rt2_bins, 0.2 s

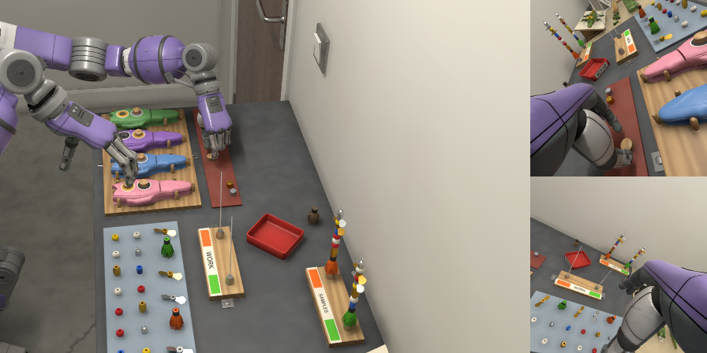R 521 -254 302, 0 0 -100, 100 0 0, 96, tips 15 -12 123, 21 106 124, 4 106 125, -13 107 122. L 666 154 38, 0 -1 -100, -50 87 0, 16, tips 15 -25 125, 15 -69 126, 7 -43 74, -10 -40 66. Base. Camera 828 -1165 1088, -2 76 -65, 100 7 6

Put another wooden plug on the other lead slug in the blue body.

0 128 128 128 128 128 128 0 128 128 128 128 128 128 128 128 128 128 128 128 129 129 119 128 129 130 211 128 128 128 128 128 128 128 128 128 128 128 128 128 128 128
